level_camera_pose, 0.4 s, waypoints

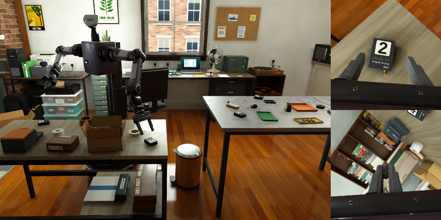R -952 458 1789, 7 32 -95, 71 65 27, 9. L -111 630 1322, 38 82 -43, -75 0 -67, 74. Base. Camera 710, 0 34 94, 100 -1 0
R262615697507532405571565527009 L472657581538582457425500433074 B500500500

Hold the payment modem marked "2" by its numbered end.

R262615698507532405571565527000 L473658580538582457425500433074
